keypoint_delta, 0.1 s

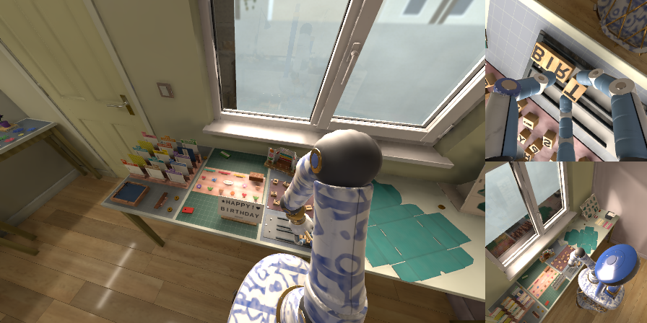R 272 718 265, 43 90 -9, -87 44 22, 32, tips 0 -23 146, 21 12 147, -21 12 146. Base. Head 13 45. Camera 1535, 0 71 70, 100 0 0

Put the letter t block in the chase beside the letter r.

R502509500487507503513494497t500500500i494499498m507499498 B500500500
